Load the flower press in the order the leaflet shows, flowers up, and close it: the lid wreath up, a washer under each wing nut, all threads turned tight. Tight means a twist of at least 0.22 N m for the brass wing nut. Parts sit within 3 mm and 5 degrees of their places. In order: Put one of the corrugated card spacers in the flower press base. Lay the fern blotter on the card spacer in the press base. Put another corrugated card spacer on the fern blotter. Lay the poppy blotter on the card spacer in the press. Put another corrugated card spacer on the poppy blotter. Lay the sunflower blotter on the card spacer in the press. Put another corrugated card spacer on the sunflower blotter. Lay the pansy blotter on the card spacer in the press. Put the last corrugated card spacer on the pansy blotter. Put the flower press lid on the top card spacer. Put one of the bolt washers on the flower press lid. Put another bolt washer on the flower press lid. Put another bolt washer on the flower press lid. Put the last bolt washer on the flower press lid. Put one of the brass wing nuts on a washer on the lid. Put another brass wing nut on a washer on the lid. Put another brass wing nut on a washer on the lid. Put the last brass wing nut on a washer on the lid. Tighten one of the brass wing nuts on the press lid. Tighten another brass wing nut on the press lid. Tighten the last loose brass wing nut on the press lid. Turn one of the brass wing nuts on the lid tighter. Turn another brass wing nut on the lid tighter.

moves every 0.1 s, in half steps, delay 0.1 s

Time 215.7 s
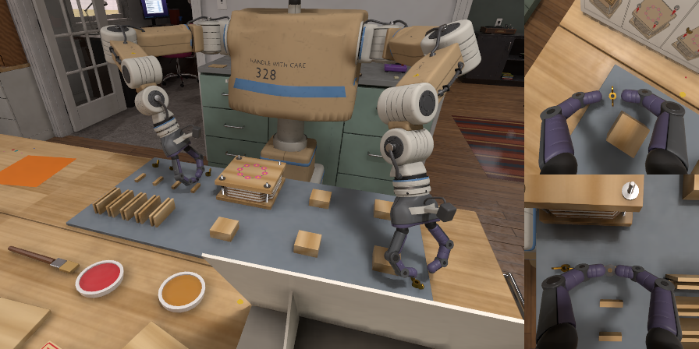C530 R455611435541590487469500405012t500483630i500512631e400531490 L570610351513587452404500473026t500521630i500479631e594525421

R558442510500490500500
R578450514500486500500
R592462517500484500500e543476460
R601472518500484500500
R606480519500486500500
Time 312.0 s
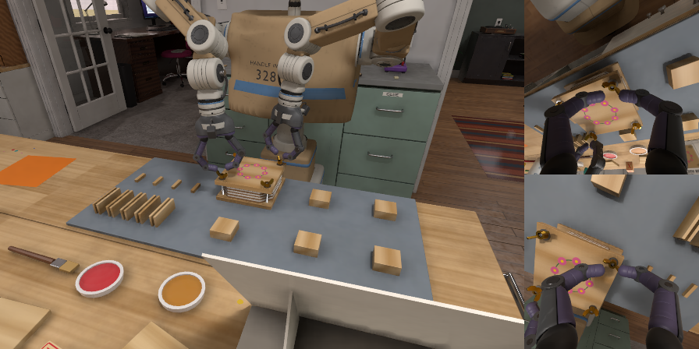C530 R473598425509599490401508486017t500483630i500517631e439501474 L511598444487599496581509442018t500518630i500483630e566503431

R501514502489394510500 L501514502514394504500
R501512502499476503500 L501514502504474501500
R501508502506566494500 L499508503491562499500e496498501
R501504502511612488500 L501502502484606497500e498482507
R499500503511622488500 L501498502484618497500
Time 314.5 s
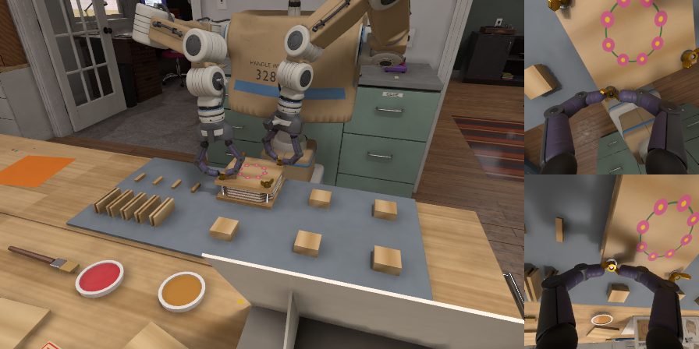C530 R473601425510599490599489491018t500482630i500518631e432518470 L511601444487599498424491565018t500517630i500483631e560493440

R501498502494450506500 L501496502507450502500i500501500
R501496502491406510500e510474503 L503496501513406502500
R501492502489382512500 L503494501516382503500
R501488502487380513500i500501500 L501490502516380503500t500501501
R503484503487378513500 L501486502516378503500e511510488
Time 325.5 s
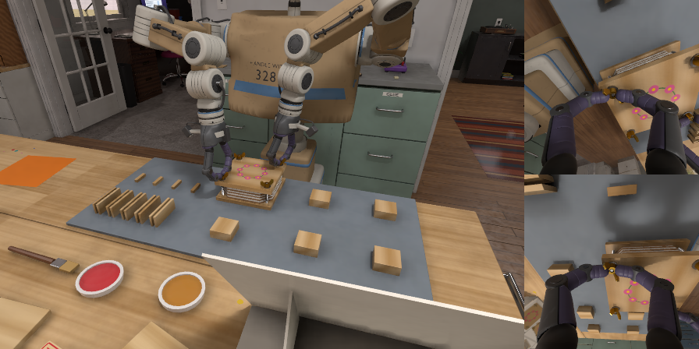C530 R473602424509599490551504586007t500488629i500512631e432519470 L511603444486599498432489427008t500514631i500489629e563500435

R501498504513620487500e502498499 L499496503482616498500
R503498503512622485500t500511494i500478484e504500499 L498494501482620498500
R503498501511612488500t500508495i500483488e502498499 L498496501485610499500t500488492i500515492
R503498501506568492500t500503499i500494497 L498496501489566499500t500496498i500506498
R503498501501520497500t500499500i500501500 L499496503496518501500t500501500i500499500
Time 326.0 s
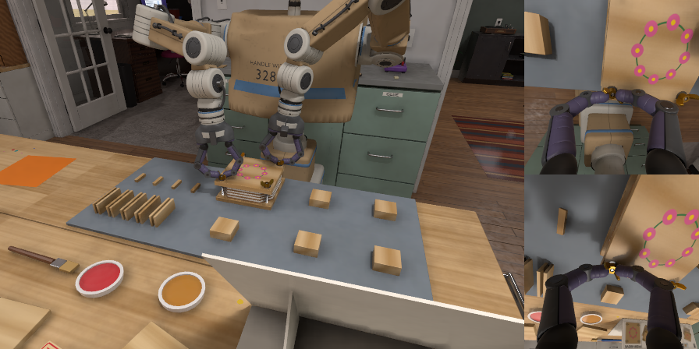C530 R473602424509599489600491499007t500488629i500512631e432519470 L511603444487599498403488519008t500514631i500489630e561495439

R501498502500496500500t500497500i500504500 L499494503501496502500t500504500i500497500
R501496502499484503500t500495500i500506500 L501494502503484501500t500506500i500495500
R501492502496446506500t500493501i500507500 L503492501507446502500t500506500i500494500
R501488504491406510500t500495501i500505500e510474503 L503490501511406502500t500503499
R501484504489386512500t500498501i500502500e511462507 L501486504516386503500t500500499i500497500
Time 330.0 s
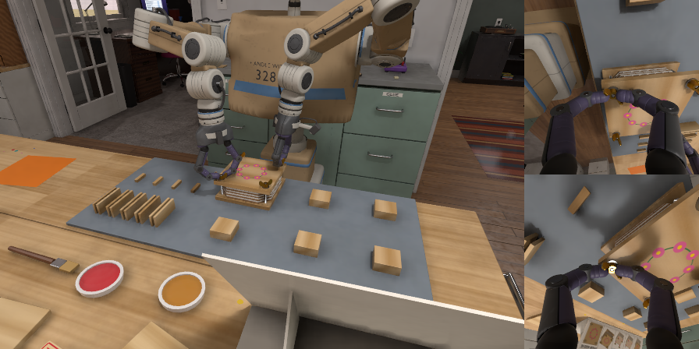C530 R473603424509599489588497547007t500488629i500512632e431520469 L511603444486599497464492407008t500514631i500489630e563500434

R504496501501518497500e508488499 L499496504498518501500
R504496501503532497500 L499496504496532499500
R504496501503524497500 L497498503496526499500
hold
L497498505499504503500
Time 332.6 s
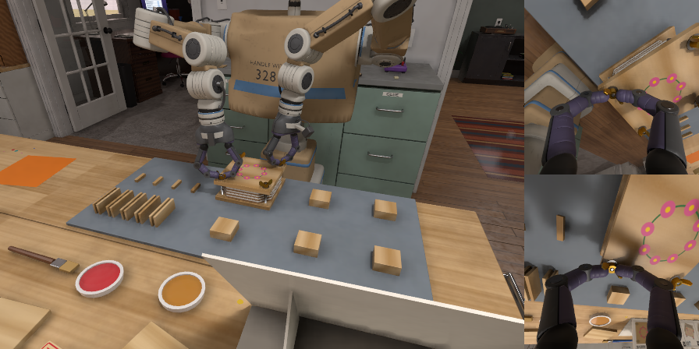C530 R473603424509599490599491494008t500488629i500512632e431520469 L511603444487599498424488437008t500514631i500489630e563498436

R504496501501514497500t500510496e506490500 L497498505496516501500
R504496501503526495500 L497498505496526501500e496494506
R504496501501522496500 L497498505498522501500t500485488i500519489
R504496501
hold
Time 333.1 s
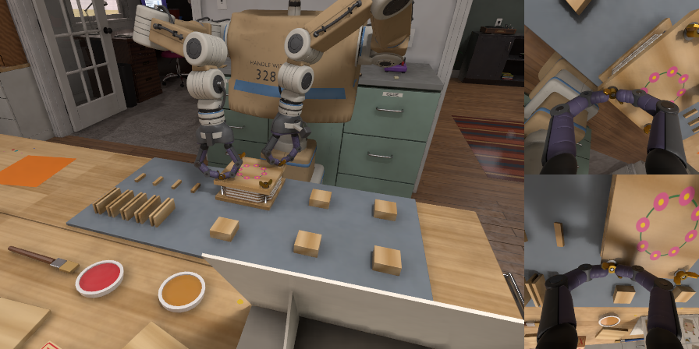C530 R473603424508599489598490482008t500488629i500512632e432519469 L511603444487599497417488446009t500514631i500489630e562497437

hold
R504496501501516496500i500476479 L497498505498516501500
R504496501503526495500 L497498505496526501500
R504496501503522495500 L497498505496522501500
hold
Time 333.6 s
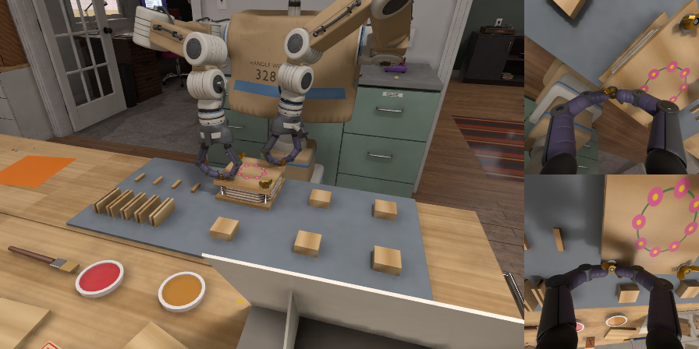C530 R473603424508599490596489474008t500488629i500512632e432519469 L511603444487599497412487453009t500514631i500489630e562497437

hold
R504496501501516496500 L498498507498516501500
R504496501501526496500 L498498507498526501500
R504496501501520496500e500500500 L497498505498520501500
R504496501501510496500t500510497i500476478
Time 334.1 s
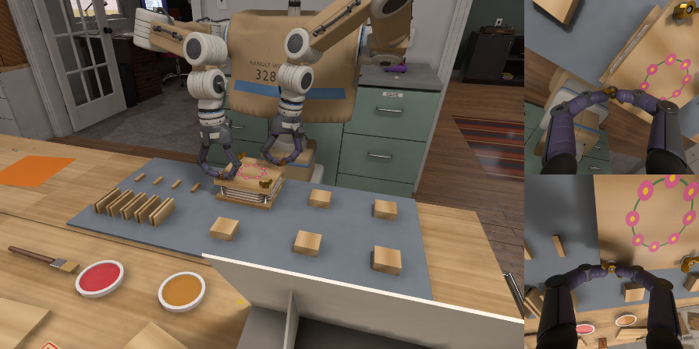C530 R473603424508599490591489461008t500487629i500512632e432520469 L511603444487599497407487466009t500514631i500489630e562496437

hold
L498498507501504502500
hold
R506496500499504496500 L498498507501506502500
R506496500501516496500e500498500 L497498505498514501500
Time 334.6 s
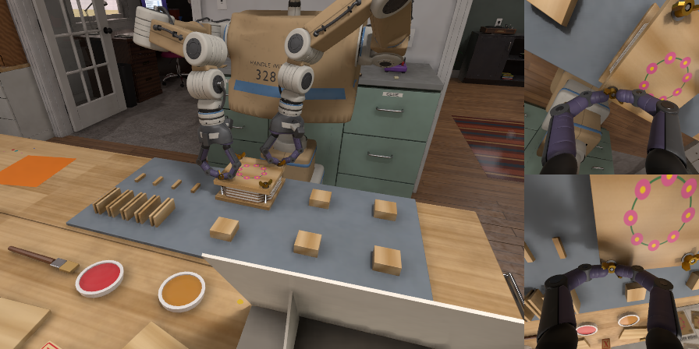C530 R473603425508599490591488459008t500487629i500512632e432520469 L511603444487599497407487467009t500514631i500489630e562496437

R504496501501526496500e504490501 L496498506496522501500
R504496501501520496500 L496498508498518501500
L498498507
Lt500484487i500519490
hold
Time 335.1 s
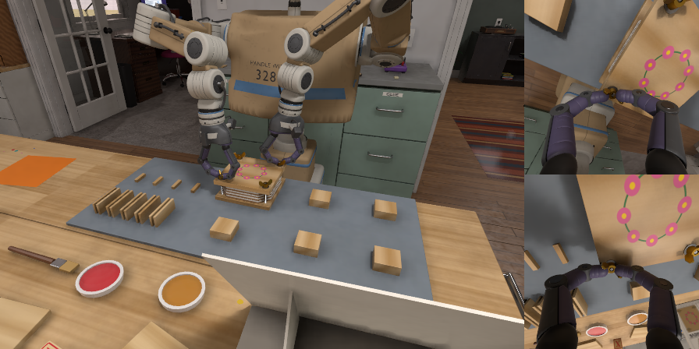C530 R473603425508599490585488449008t500487629i500512632e432518470 L511603444487599497404487476009t500514631i500489631e562496438

R506496500499504496500t500510498i500476477 L498498507499506503500
R506496500501516496500 L498498507499516503500
R506496500501526496500 L498498507498524501500
R506496500501520496500 L498498507498520501500
hold
hold
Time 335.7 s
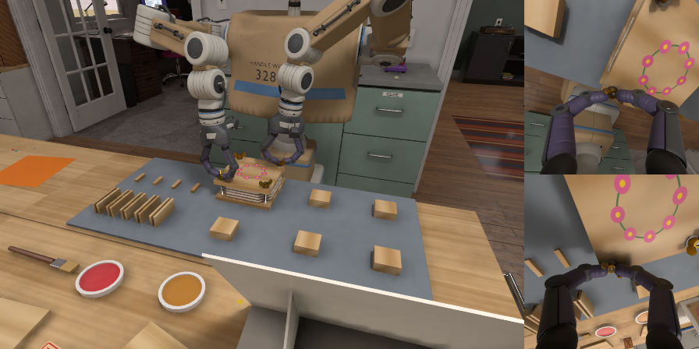C530 R473603425508599490579488440008t500487629i500512632e432519469 L511603443487599497402487486009t500514631i500489631e562496438

R506496500498514494500 L498498507498514501500
R506496500500524494500 L496498508498524501500
R506496500501520496500 L496498508498520501500
R506496500499512496500i500476475
hold
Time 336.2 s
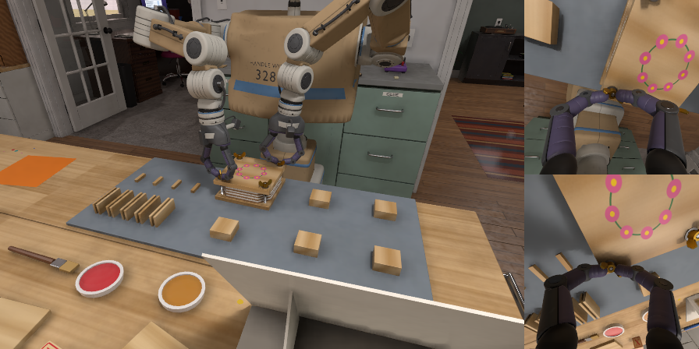C530 R473603425508599490573488433009t500486629i500512632e432519469 L511603443487599497401487495009t500514631i500488631e561495438

L496498508501506502500
hold
hold
R508498499499498496500 L497498510499514503500
R508498499499490496500 L497498510496524501500
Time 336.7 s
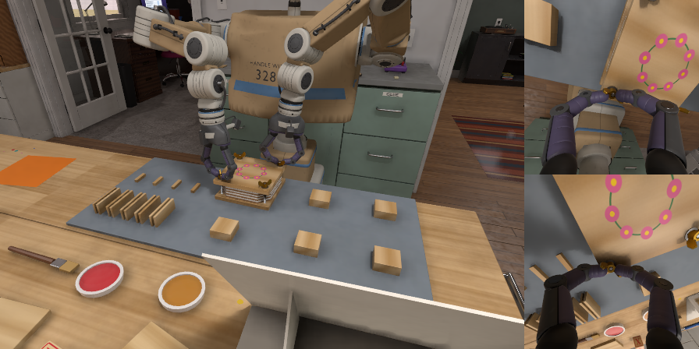C530 R473603425508599490573488433009t500486629i500512632e432519469 L511603443487599497401487497009t500514631i500488631e561495438

R506496500499494496500 L496498508498520501500
R506496500497500497500
hold
L499498509
hold
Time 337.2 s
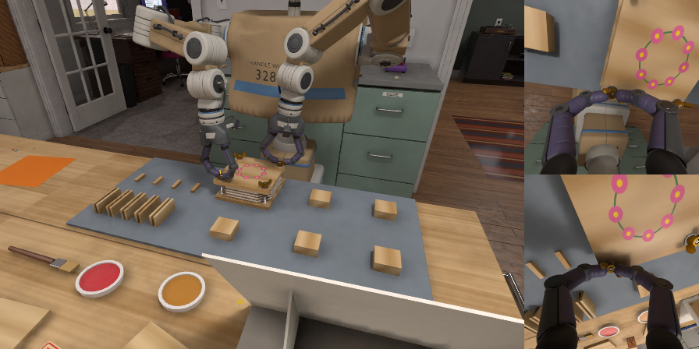C530 R473603425508599490577487438009t500486629i500511632e432519470 L511603443487599497401487506009t500514631i500488631e561495438

hold
L496498508499514503500
L496498508498520501500
L499498509498518501500
hold
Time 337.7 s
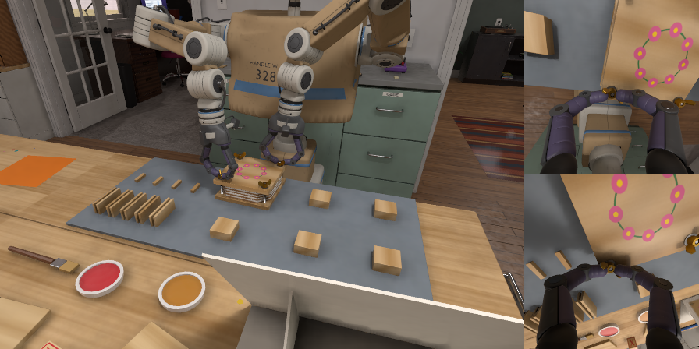C530 R473603425508599490577487437009t500486629i500511632e432519470 L511602443487599497401488511010t500514631i500487631e561495439

hold
L499498509501500502500e496500501
Rt500508499i500480482 L499498509503492501500t500488491i500516493e496500501
R506496498t500503500i500492495 L498498507501496502500t500496497i500506498
Rt500499500i500501500 L498498507501502502500t500501500i500499500
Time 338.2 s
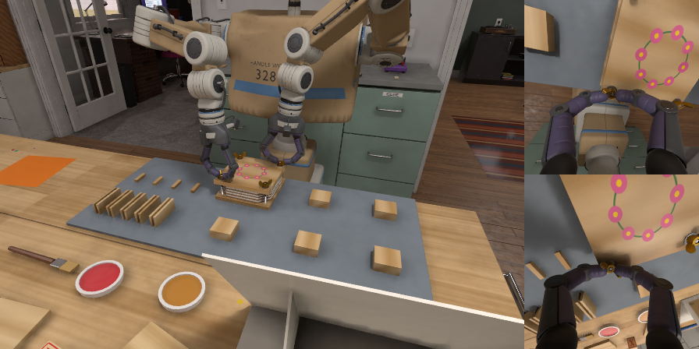C530 R473603425508599490577487437009t500486629i500511632e432519469 L511602443487599497401487505009t500513631i500488631e561495439

Rt500497500i500503500 Lt500504500i500497500
Rt500495501i500506500 Lt500506500i500495500
Rt500492502i500510499 Lt500509500i500491499
Rt500492502i500509498 Lt500507500i500493499
Rt500497500i500505499 L501498502t500502499i500496499
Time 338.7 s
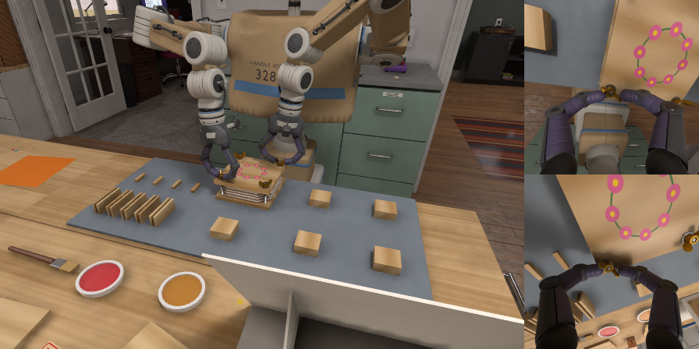C530 R473603424509599489576486437023t500479631i500518632e431519470 L511603444486599498401487507023t500521631i500482631e561495439

Rt500502499i500500499 Lt500499499
Lt500498499i500501500
hold
Ri500499500 Lt500499500
R501496502500498500500t500503500i500496500 L501496502500498500500t500496500i500503500
R501490502501488502500t500503499i500496499 L501490502500488500500t500498499i500504498
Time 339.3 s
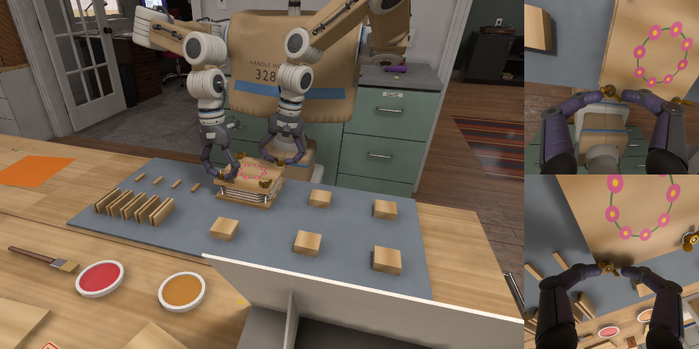C530 R473603424509599489576486437024t500479630i500520630e431519470 L511603444486599498401487507025t500521630i500480630e561495439

R501482504499472503500t500503500i500497500 L502482499503474501500t500497500i500503500
R500472513496450506500t500503498i500495498 L504474488507452502500t500498499i500505498
R498466524492430507500t500499500i500500501 L506468473510432503500t500499501i500500501
R495466542491414510500t500501499i500496499e478458522 L506472449511418502500t500499499i500504499
R496472558491404510500t500499501i500502501 L502480432511412502500t500500501i500498502
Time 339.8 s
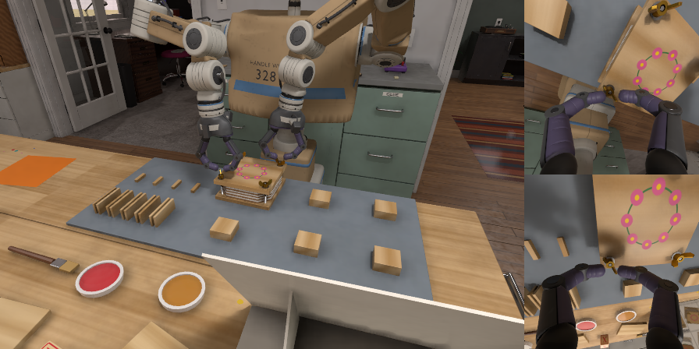C530 R473598426509599490591487460016t500483629i500516630e430514471 L511599442486599498403486480017t500517629i500484629e565493438

R500480570491400511500 L489490419513408502500e507522483
R508488573491396511500 L474496418513408502500i500498501
R523498568493398511500 L462500431510420503500i500499500
R538504563493400511500 L459502446507434502500
R544508555493410511500 L469500466504456501500
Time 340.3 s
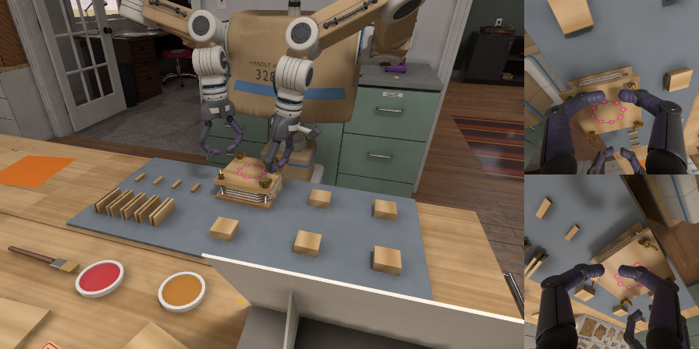C530 R474594443510599489583498556018t500482630i500517630e424506477 L507596421486599498454492411017t500517630i500483631e565500434

R541508545494424508500e527492491 L482500483503474501500
R529506530497448505500e521494493 L492498494
R519502519499470503500 L498498501498498501500
hold
R503498503500496500500
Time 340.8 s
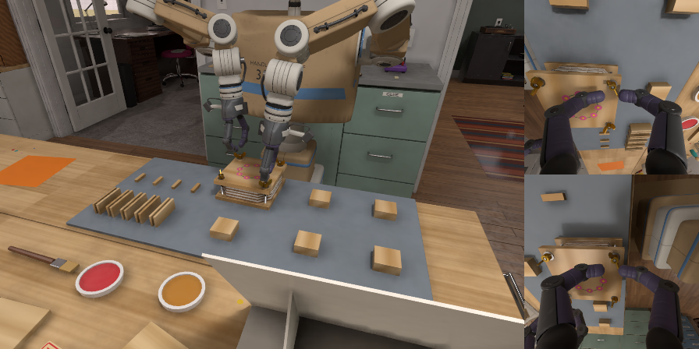C530 R483596453509599490538506592018t500482630i500517630e430504475 L502596416486599498476494403018t500517630i500483631e561504434

R501498502
hold
R501500502 L501498502
R503506501 L497504499500496500500
R503510501498502501500 L495510497500494500500
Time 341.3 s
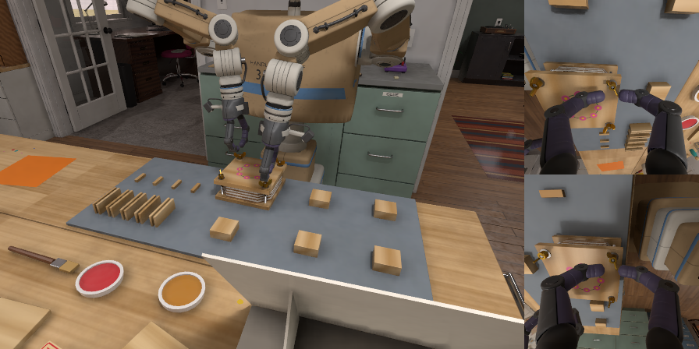C530 R483596453509599490536506593018t500482630i500517630e430504475 L502596416486599497476494403018t500517630i500483631e561503434

R503514501 L495514497
R501516502 L498514501500498500500
R501516502 L501516502
R501514502501508497500 L503514501498508501500
R503512501504546494500 L503510501494546500500
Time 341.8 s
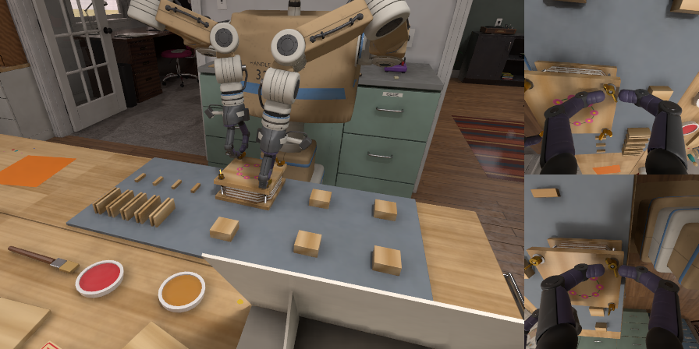C530 R483601453509599490537506593018t500482630i500517630e431507474 L501601415486599497478494403018t500517630i500483631e559507433

R503506501508588491500t500505500i500495500 L503506501489586498500t500495500i500505500
R501502502511610490500e497514497 L501502504484608497500e491496505
R501498502511614488500t500505500 L501498504484612497500t500495500i500502500e498502501
R501498502511616488500t500501499i500496498 L503498501484612497500t500499498i500504498e497504499
R501498502509608490500t500502498i500494496 L503498501486604496500t500497498i500506497e496506499
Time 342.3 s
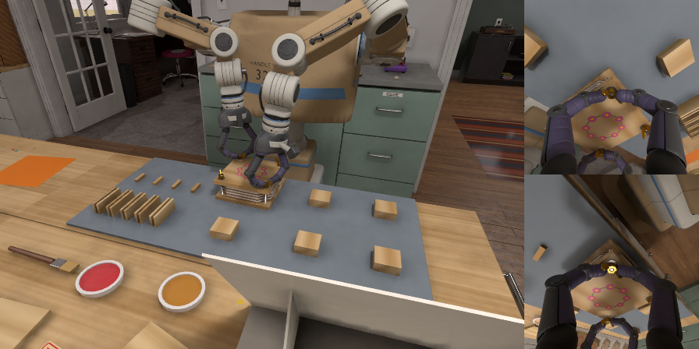C530 R483603453509599490594495534012t500486630i500515631e430511473 L501602415486599497414487451012t500514631i500485631e558506434

R501498502506564494500t500500499i500498499 L501498502491564499500t500499499i500502499
R501496502501520497500t500499501i500502500 L501496502496520501500t500501501i500498501
R501494502500496500500t500496501i500504500 L501494502501496502500t500504501i500496500
R501494502499482503500t500496501i500504500 L503494501503482501500t500505501i500496500
R503492501494444506500 L503492501507446502500t500503500i500497500
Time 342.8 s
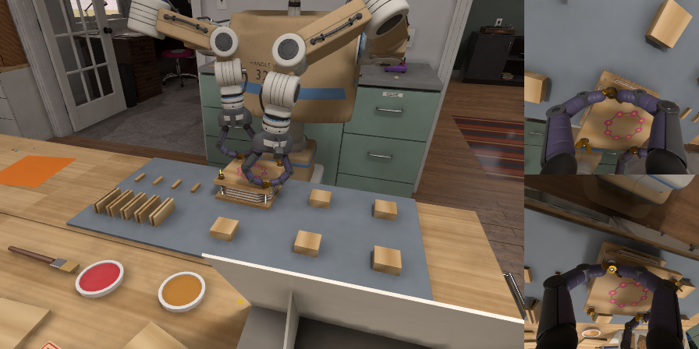C530 R483603453509599490599490497014t500485630i500516631e429512472 L501602415486599497402486486014t500515631i500485631e558506434

R503488501491406510500 L501490504513406502500i500498500
R501484502489386512500 L501486504516386503500t500501499
R501482502489380512500t500499500e501476508 L501482502516378503500
R501484504489380512500e503472509 L503482501516380503500
R501484502487380513500t500501500i500498500 L501484504516380503500t500499499i500501499
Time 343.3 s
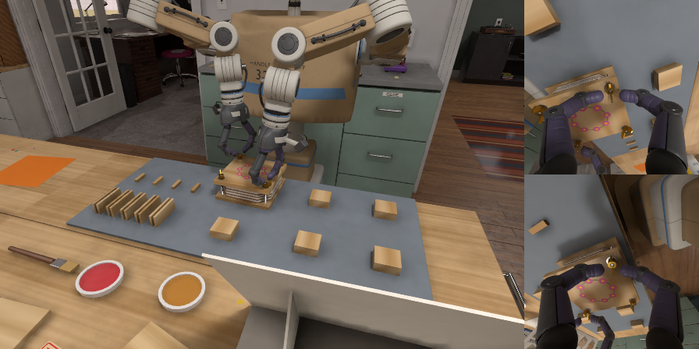C530 R483599453510599490564502577020t500482630i500519631e430508474 L501599415486599497452490413021t500519630i500481631e561510431

R501486502487380513500 L501488502516380503500t500498500i500502500
R503490501489380512500 L501492502518382502500
R501494502489382512500 L503496501518384502500i500501500e495516497
R501498502487382513500 L503496501516382503500e497508499
R501498504487380513500 L501496502516378503500e498500501
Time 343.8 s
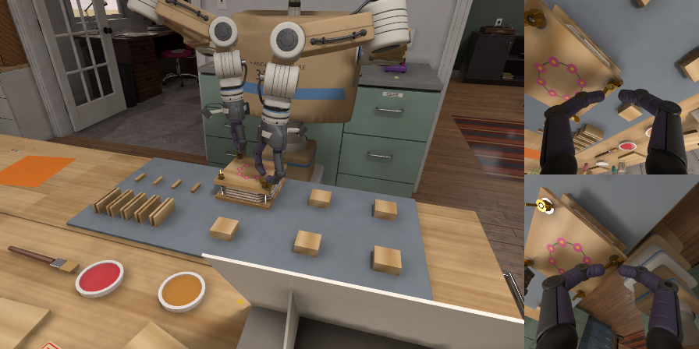C530 R483598453510599490460513591017t500483630i500517631e431503475 L501597415487599497556505417018t500517630i500483631e561515429

R501496504487382513500 L501498504516382503500e498502501
R501498502489378512500e508486506 L501498504516380503500e498502501
R501500502489382512500 L501500502516382503500e498502501
R501502502487382513500 L503502501516380503500
R501506502487382513500 L503508501516382503500e501514496
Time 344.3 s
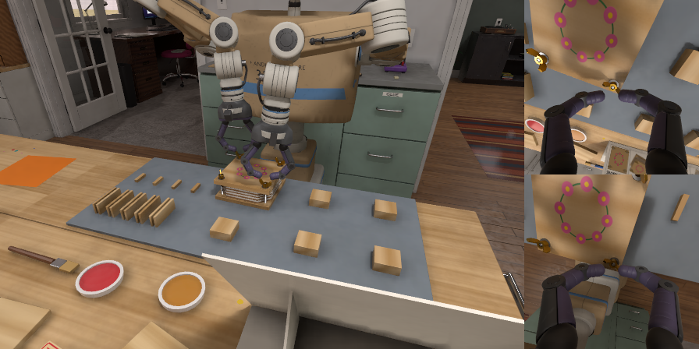C530 R483598453509599490401510504017t500483630i500517631e433499477 L501598415487599497598513513017t500517630i500483631e561515429

R503514501489382512500 L501516502515384506500e499518496
R501522502491396510500 L501520502514396504500e500526494
R501518502497470503500 L503518503504470501500e497518497
R501508502504554494500t500504500i500494500 L501508502491556499500t500496500i500505500e498498501
R503502501509596489500 L501502502485598499500e496484506
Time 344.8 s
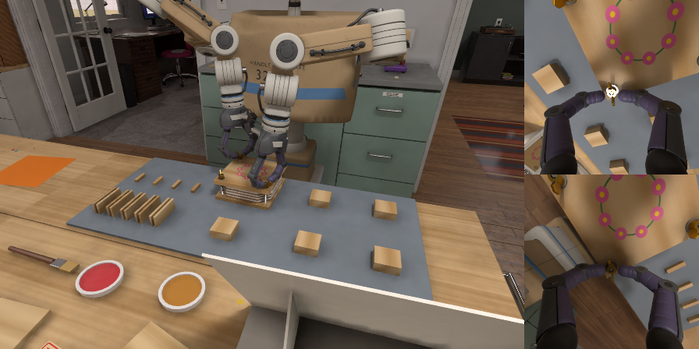C530 R483602453509599490418502443017t500483630i500517631e436500475 L501602415487599498570511570017t500517630i500483631e561519428

R501500502509604489500t500504500 L501498504486606496500t500496500i500505500
R501498502509606490500t500504499i500499499 L501498504486608496500t500497500i500505500
R501498504511606490500t500501498i500495497 L501496504486608496500t500501500i500501500
R501498502511604488500t500507495i500486492e493512498 L503496501485606499500t500496496i500508495
R501498502509604489500t500511492i500479487 L503498501485606499500t500491493i500516490
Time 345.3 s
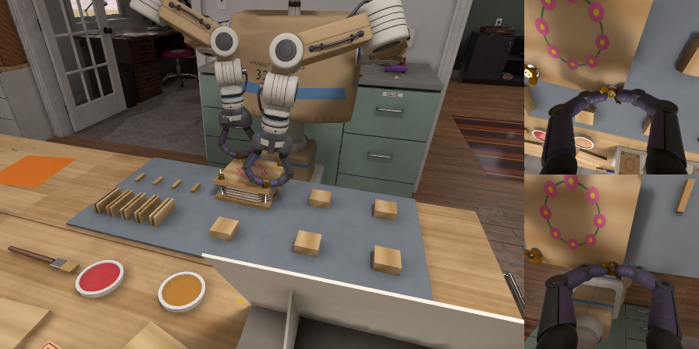C530 R483603453510599490407512534010t500486630i500513631e433504474 L500602415487599497597512480011t500514631i500487631e560514430

R501496502509606490500t500513491i500478485 L503498501486606496500t500486490i500521485e490476514
R503496501511606490500t500514491 L501496504486608496500i500519488
R501496502509606490500i500478485 L503494501484608497500t500485490i500519488
R501496502509606490500t500513492 L503494501484606497500i500519489
R501498502509606489500e495512497 L502496499484606497500
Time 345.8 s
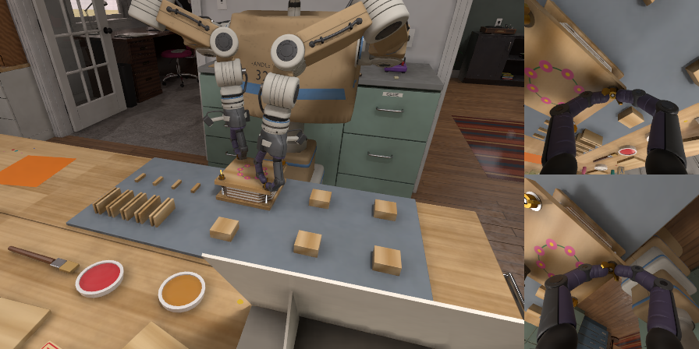C530 R483603453509599490476512596007t500487629i500511631e431507473 L501603415487599497537503407008t500514631i500489629e559508433

R501498502509604489500 L502496499484606497500e497496503
R501498504511604490500 L503496501485606499500e501502497
R501498502511598490500 L502496499485598499500e501504497
R501498502506564494500 L502496499489564499500
Rt500511494i500480485 L502496499494526500500
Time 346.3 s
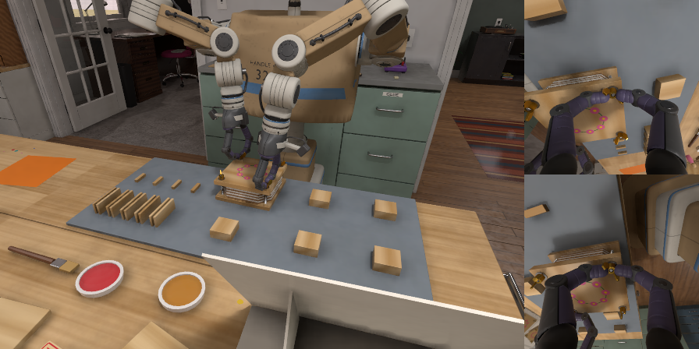C530 R483603453509599490562502579007t500488629i500511632e430510473 L501603415486599498450491414008t500514631i500490629e558506434

Ri500478484 Lt500485488i500518490
Rt500512493i500478483
R501498504500502500500 L502496499498502501500
R501498504501518497500 L502496499496516499500
R501498504503530495500 L503494501494528500500e499502498
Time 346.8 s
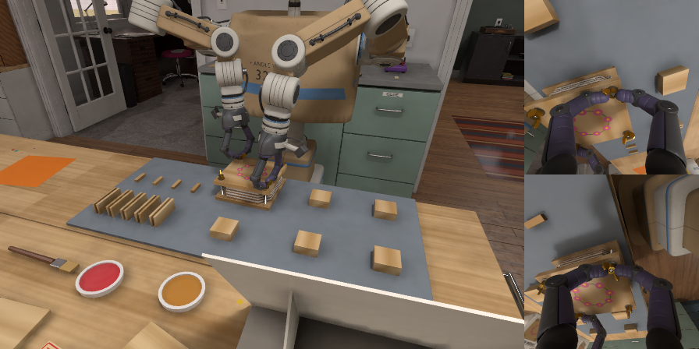C530 R483603453509599489567502574007t500488629i500511632e431510473 L501603415487599498443490418008t500514631i500490629e558506434

R499498504503522497500 L503494501496522501500t500485487i500518491
L502496499
R501498502
hold
R501498504500504500500 L502496499496502501500
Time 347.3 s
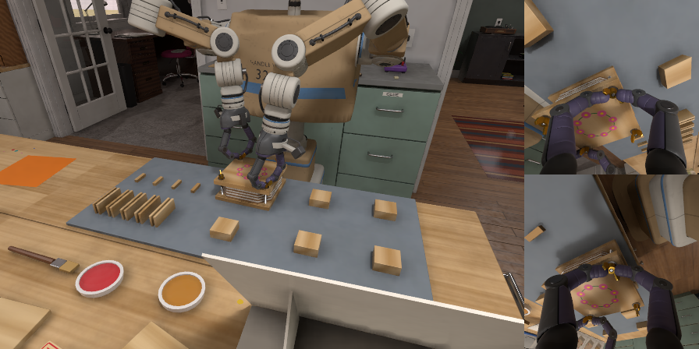C530 R483603453509599490576500565007t500488629i500511632e430511472 L501603415486599498433489427008t500514631i500490629e558506434

R501498504501518497500 L502496499496516499500t500484487i500517492
R501498502503530497500t500512494i500477482 L502496499494528500500e501510496
R499498503501522497500 L502496499494522502500
L503496501
R501498504500504500500 L503496501498502501500
